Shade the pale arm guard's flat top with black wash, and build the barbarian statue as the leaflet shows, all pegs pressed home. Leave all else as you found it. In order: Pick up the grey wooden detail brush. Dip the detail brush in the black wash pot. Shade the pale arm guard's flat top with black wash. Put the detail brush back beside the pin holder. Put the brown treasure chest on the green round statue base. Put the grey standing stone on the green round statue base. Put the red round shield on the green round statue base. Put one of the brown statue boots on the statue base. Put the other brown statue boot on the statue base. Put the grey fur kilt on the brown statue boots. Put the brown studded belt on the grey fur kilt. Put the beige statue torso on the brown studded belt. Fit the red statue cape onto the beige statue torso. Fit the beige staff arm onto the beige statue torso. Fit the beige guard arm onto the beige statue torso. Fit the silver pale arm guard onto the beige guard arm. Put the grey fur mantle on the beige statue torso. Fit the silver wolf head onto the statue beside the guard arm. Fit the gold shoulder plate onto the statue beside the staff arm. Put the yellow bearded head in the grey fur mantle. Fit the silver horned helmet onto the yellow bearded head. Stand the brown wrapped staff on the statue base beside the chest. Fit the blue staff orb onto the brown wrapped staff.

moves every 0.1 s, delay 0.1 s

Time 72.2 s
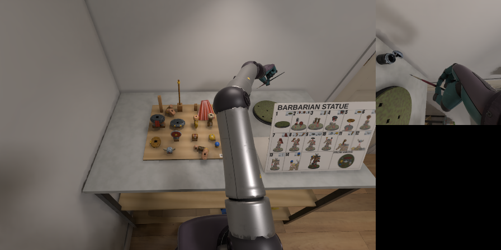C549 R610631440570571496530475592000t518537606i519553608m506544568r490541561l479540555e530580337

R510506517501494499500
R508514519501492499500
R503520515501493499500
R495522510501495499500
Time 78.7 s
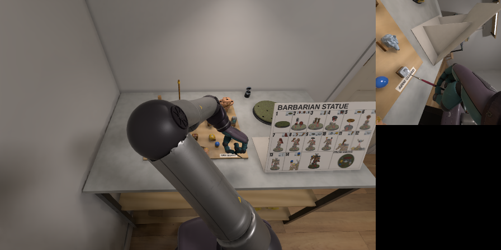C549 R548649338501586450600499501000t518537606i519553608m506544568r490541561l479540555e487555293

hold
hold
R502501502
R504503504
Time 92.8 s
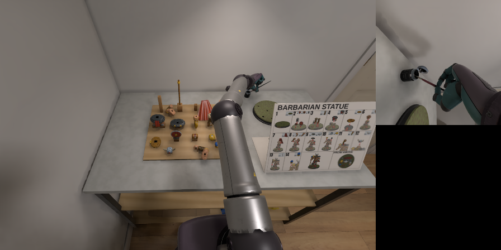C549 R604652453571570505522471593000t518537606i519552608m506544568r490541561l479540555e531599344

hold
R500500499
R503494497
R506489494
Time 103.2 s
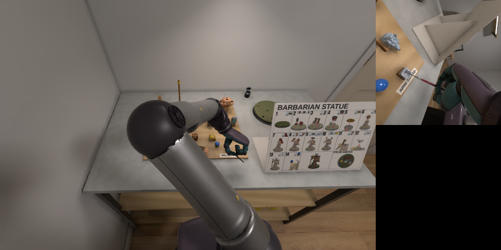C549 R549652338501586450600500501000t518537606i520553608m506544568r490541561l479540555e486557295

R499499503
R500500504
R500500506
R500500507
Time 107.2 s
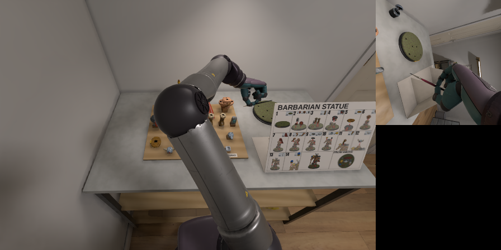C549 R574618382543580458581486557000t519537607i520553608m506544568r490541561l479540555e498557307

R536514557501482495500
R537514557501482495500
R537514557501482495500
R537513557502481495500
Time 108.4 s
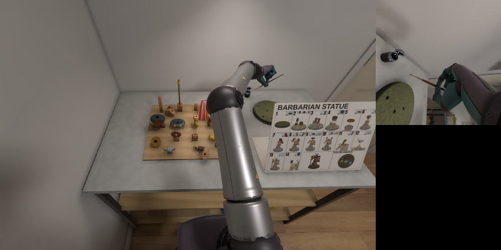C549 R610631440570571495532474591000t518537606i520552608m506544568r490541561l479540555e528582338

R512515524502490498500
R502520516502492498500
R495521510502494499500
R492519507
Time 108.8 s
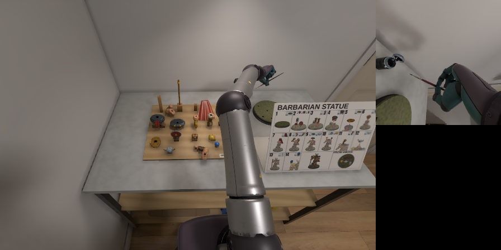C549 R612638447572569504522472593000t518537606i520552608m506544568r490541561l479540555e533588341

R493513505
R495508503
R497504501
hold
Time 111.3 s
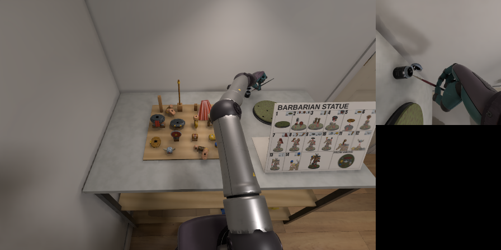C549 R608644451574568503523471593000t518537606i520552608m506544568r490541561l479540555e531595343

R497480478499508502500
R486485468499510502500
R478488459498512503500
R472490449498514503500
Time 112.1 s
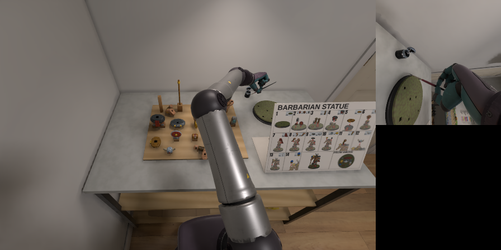C549 R596635424567572482549475584000t518537606i520552608m506544568r490541561l479540555e509578331

R468490439498518505500
R467490439498518505500
R467490439498519505500
R468490439498518505500
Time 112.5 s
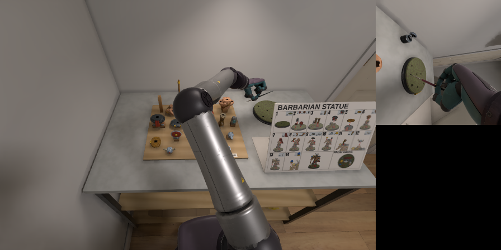C549 R583632401556576467568481571000t518537606i520552608m506544568r490541561l479540555e499569321

R468490439499518505500
R468490439499518505500
R468490439499518505500
R468490439499518505500
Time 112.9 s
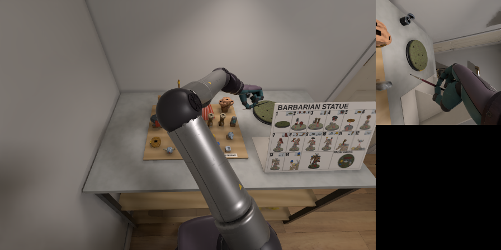C549 R571629381544579457582485556000t518537606i520552608m506544568r490541561l479540555e493562309

R469490439500518505500
R469490439500519505500
R469490439500519505500
R469490440500518505500
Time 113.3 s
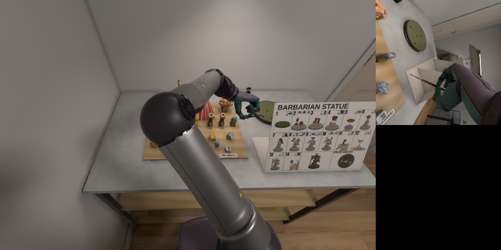C549 R561626363532581450591489540000t518537606i520552608m506544568r490541561l479540555e490555296

R470493441501517505500
R473503446501517505500
R477517453501516504500
R485534468501516504500
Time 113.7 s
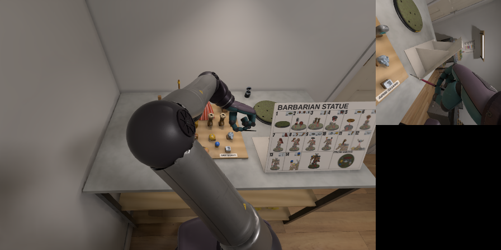C549 R551626344517583447597494522000t518537606i520552608m506544568r490541561l479540555e490550284

R492546482501515504500
R499547492501514504500
R501542497501511503500
R502532498501507502500
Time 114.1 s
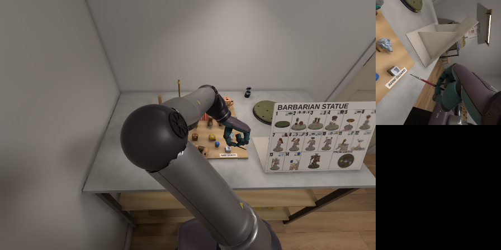C548 R550638344503584446600498504000t518537606i520552608m506544568r490541561l479540555e489551297

R501523499
R501514499
R501508499
R501504499
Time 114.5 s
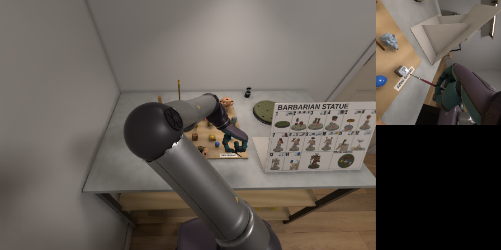C549 R547648338501584447600499501000t518537606i520552608m506544568r490541561l479540555e485558294

hold
hold
hold
R503501501
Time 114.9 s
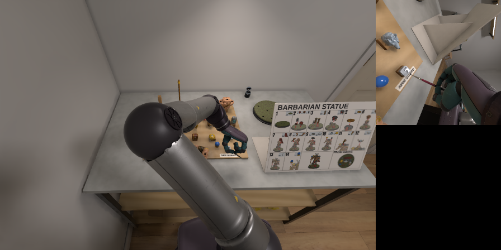C549 R547648338501585447600499501000t518537606i520552608m506544568r490541561l479540555e485558295

R505503503
R506505504
R505505503
R503505501
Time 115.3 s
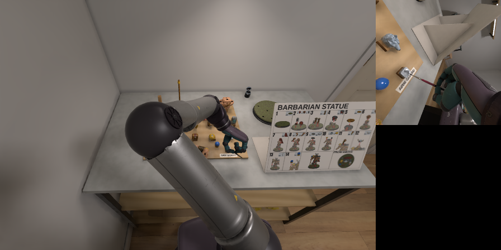C549 R548650339501584446600499501000t518537606i520552608m506544568r490541561l479540555e485559297

R502504500
hold
hold
hold
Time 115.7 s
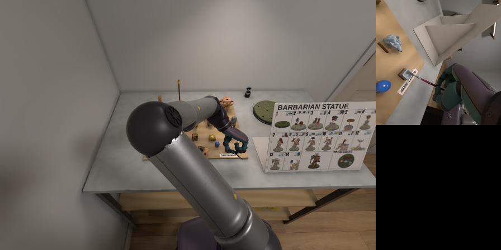C549 R549651339501585447600499501000t518537606i520552608m506544568r490541561l479540555e485560297

R501500499
hold
hold
R502500495
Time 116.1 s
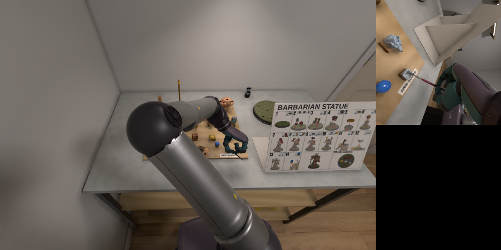C549 R549651339501585447600499501000t518537606i520552608m506544568r490541561l479540555e485560297

R504501491
R504500493
R503500499
R501500506
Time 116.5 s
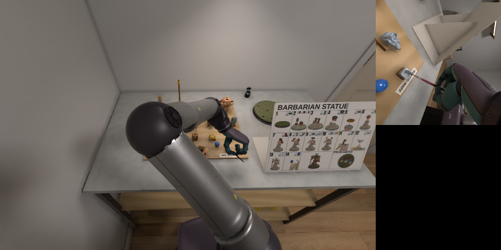C549 R550651338501585447600499501000t518537606i520552608m506544568r490541561l479540555e485559297

R501500509
R500500509
R500499508
R500499502
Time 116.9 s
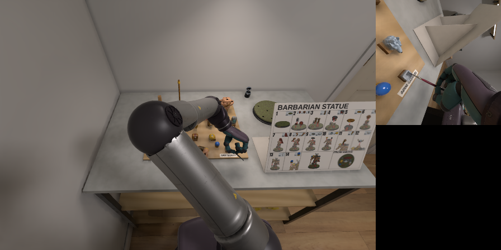C549 R549651341501585447600499501000t518537606i520552608m506544568r490541561l479540555e485560299

R501500497
R501500492
R501500489
R501499489
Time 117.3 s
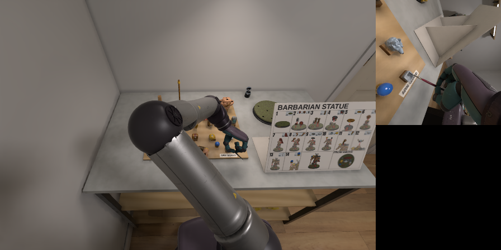C549 R549651339501585447600499501000t518537606i520552608m506544568r490541561l479540555e485560298

R501499490
R501499496
R501500501
R501500507
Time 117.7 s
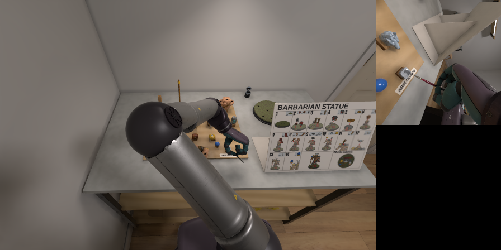C549 R549651338501585447600499501000t518537606i520552608m506544568r490541561l479540555e485559297

R501500509
R501500509
R500499508
hold
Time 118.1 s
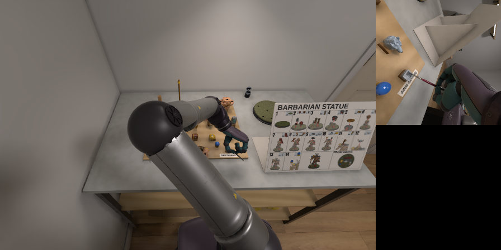C549 R549651341501585447600499501000t518537606i520552608m506544568r490541561l479540555e485560299

R499499502
R500500498
R500500494e497501497
R501500491
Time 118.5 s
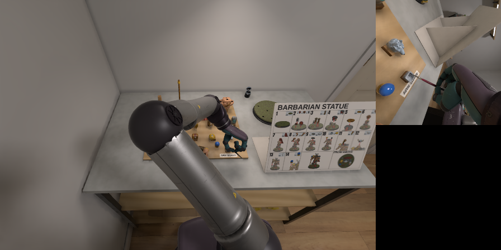C549 R549651341501585447600499501000t518537606i520552608m506544568r490541561l479540555e485561299

R501499489
R501499489
R501499490
R501500496
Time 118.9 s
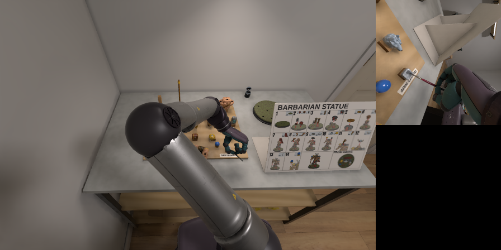C549 R549651338501585447600499501000t518537606i520552608m506544568r490541561l479540555e484560296

R501500501
R500500507
R500500509
R501500509
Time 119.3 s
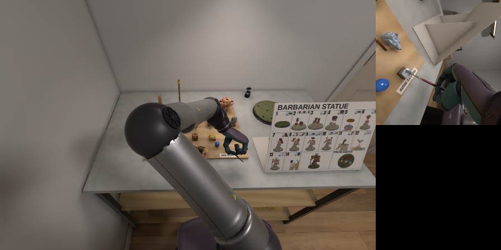C549 R549651339501585447600499501000t518537606i520552608m506544568r490541561l479540555e484560298

R501499507
R501499502
R500499497
R501500492
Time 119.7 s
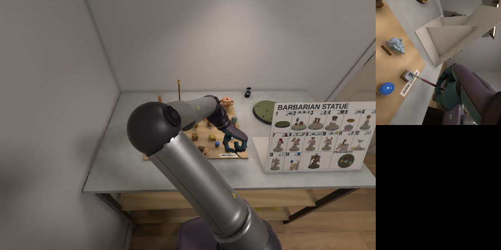C549 R549651341501584446600499501000t518537606i520552608m506544568r490541561l479540555e485561298

R501500489
R501500489
R501499490
hold
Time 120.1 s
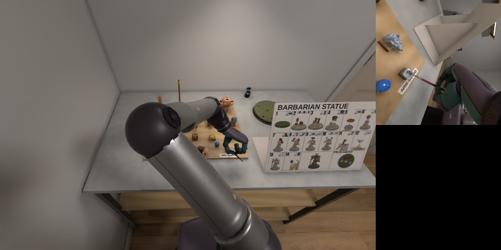C549 R549651338501585447600499501000t518537606i520552608m506544568r490541561l479540555e484560296

R501498496
R501496498
R501494499
R501490499
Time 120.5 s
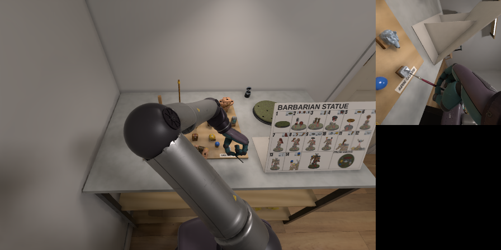C549 R549651337501585447600499501000t518537606i520553608m506544568r490541561l479540555e485559295

R501485499
R501480499
R501475499500499500500
R501465500499495499500
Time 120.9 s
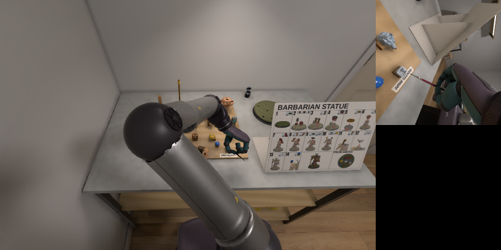C549 R549646337501585447600499501000t518537606i520553608m506544568r490541561l479540555e486556292

R501455502498491498500
R504444508498487497500
R509439516498484496500
R516443528498483495500
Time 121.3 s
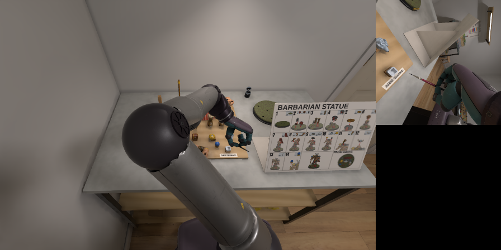C549 R549630339509584446599497512000t518537606i520552608m506544568r490541561l479540555e490549284

R523452539498483495500
R529467549498483495500
R533481555498483495500
R534495558499482495500
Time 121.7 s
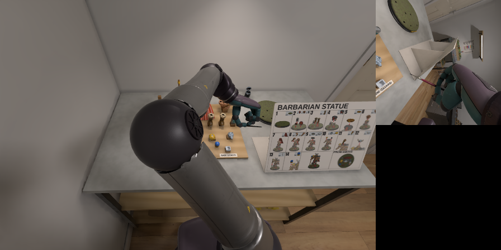C548 R560611358524582447595492531000t518537606i520552608m506544568r490541561l479540555e496545295

R535504559500482495500
R535510560500482495500
R536513559500482495500
R536515560501482495500
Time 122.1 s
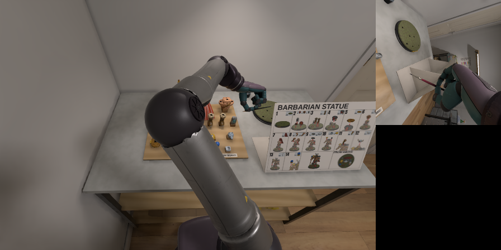C549 R571616375540579453585487551000t518537606i520552608m506544568r490541561l479540555e495555303

R536515559501482495500
R536515559501482495500
R536515559501482495500
R536515559502482495500
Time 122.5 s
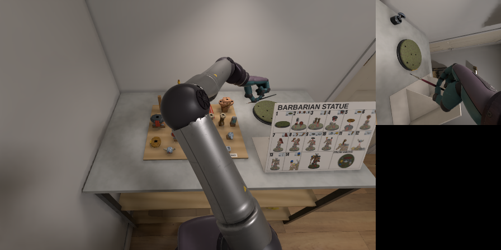C549 R582620393552576461574483565000t518537606i520552608m506544568r490541561l479540555e501563316

R536515559502482495500
R536515559503482495500t500502500i500497498
R536515558503482495500
R536515558503481496500
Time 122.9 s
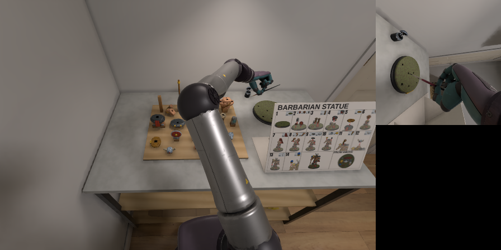C549 R594625413563573474558478578000t518537606i519552608m506544568r490541561l479540555e510571327

R536515558503481496500
R536514557503482496500
R533513553503483496500
R524510537
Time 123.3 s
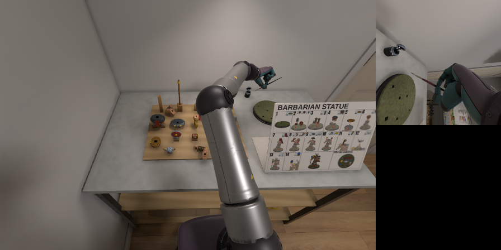C549 R606629433570570489540474588000t518537607i519552608m506544568r490541561l479540555e523580336

R513506519502493499500
hold
hold
hold
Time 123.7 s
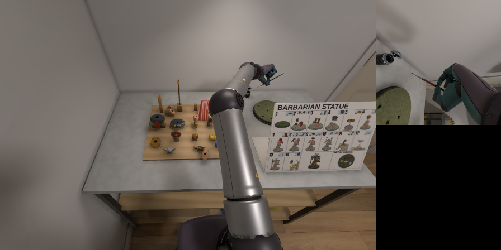C549 R610631440572569496532472590000t518537607i519552608m506544568r490541561l479540555e527583338

hold
hold
R506502508501497499500
R510506517501494498500
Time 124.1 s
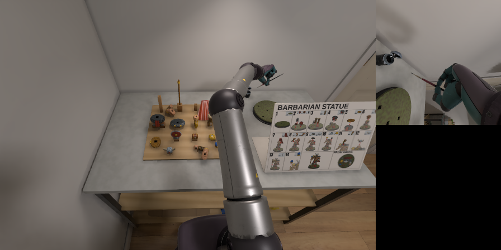C549 R610631441572569497531472591000t518537607i519552608m506544568r490541561l479540555e528584339

R509514519501493498500
R502520515501493498500
R495522510501495499500
R492519508
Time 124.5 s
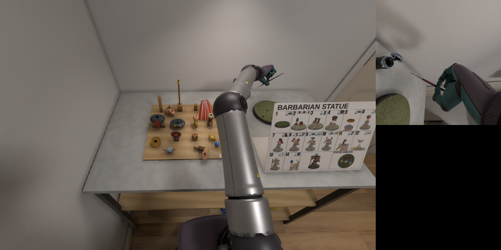C549 R612636447574567502524470592000t518537607i519552608m506544568r490541561l479540555e531590341

R493514505501499500500
R496509503
hold
hold
